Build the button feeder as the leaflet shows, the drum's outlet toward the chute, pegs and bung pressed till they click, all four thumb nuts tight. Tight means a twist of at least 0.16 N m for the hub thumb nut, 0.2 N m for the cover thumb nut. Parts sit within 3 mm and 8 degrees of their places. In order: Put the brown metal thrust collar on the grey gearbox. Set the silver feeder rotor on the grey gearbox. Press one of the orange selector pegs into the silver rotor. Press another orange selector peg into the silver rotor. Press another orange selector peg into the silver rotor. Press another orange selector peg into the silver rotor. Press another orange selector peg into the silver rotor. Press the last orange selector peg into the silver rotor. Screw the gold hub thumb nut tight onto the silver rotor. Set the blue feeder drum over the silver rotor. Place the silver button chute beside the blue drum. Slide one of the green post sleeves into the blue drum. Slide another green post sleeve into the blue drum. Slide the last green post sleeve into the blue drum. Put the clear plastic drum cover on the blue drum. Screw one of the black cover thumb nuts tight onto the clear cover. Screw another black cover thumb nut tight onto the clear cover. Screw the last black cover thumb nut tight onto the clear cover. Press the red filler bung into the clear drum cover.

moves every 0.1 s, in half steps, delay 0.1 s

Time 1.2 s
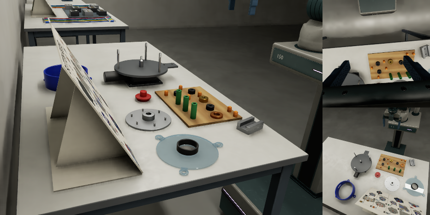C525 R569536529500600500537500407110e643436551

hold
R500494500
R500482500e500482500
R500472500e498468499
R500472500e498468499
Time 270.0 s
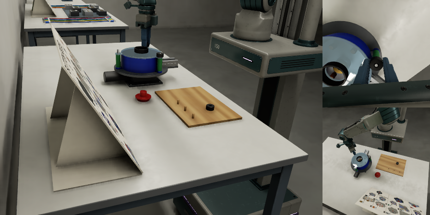C525 R485580573500600499543501590026e527481508

R502496501502550501500
R502496501502532501500
hold
hold
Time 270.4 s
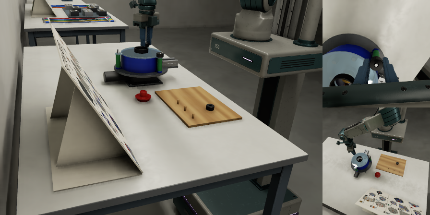C525 R485580573499600500567500575026e528483506

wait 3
R501496503
hold
hold
R502496501500498500515
R502496501500490500500
R502498501501460498500e501494504
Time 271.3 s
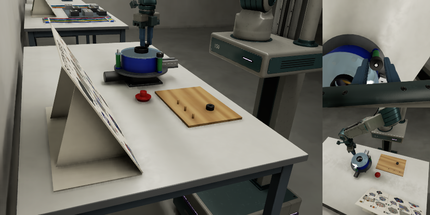C525 R485580573499600500564500577041e528482507

R500500500501428498500
R500500500499414497500e501480515
R500500500499412497500
R500500500500412500500
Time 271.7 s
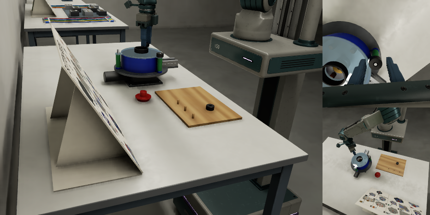C525 R485580573500600500519500598041e528478510

R500500500500416500500
R500498500500446500500
R500500500500478500460
R500500500500498500500
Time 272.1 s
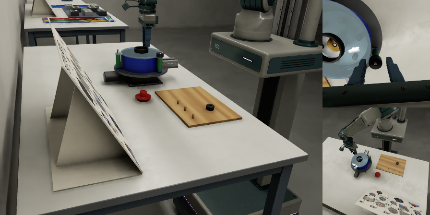C525 R485580573500600500470500595038e529473513

R501500503500506500500
R499500502500518500500e499512491
R499500502500530500500
R499500502502538501500
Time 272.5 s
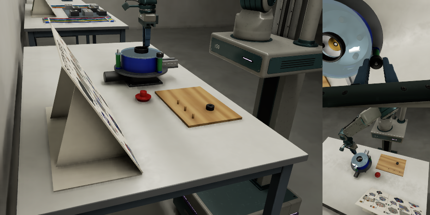C525 R485580573500600500477500597026e528475512

R499500502502540501500
R499500502502542501500
R499500502500540500500
R499500502500526500500
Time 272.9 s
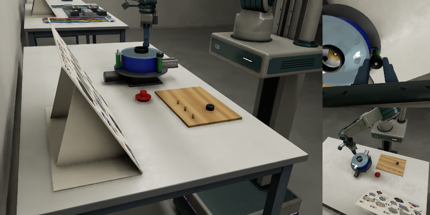C525 R485580573500600500505500600025e528477510

hold
hold
R499500502502504501511
hold
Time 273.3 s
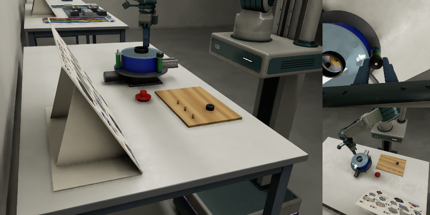C525 R485580573500600500512500599026e528478510

hold
hold
hold
hold
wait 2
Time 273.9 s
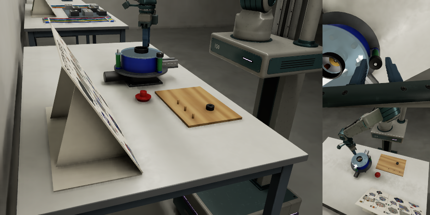C525 R485580573500600500513500599036e528478510

R500502500
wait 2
R500500500
hold
R500496500
R501478498
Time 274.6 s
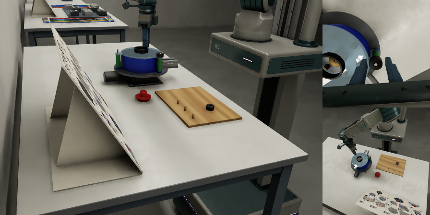C525 R485580573500600500513500599036e528478510

R504458495500496500500e522478493
R514446479500484500500e539466486
R525446460500468500500e558456480
R541456432498446499500e583446474
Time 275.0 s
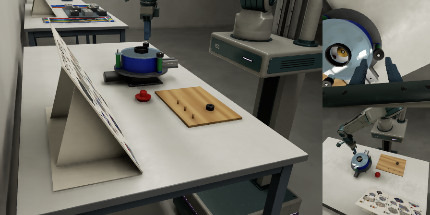C525 R489568567500600500496500600036e537471507

R554468411498426499500e602442474
R562482396500416500500
R565496393501414498500
R567508394501412498500
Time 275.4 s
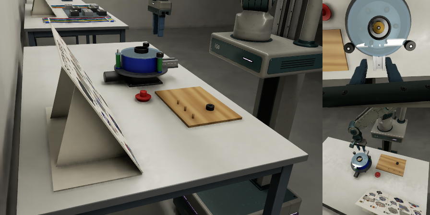C525 R501565547500600500444500583036e560459503

R565514393500412500500
R565522393498414499500
R564528395499416497500e563482501
R562534397501416498500
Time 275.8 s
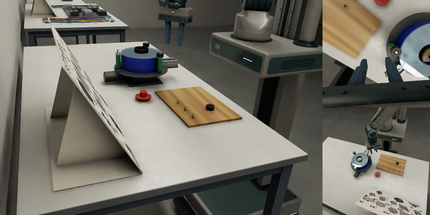C525 R516570524500600500405500531036e578452504

R562538397500418500500
R561540398498418499500
R560544400499418497500
R558548400500420500500e523518476
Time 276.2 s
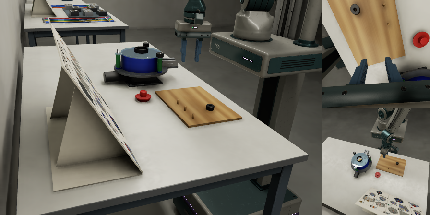C525 R531580499500600500408500461036e585452502

R558554401500424500500e519528469
R553562415498432499500e506534464
R543568432498444499500e492540461
R525562458500466500500
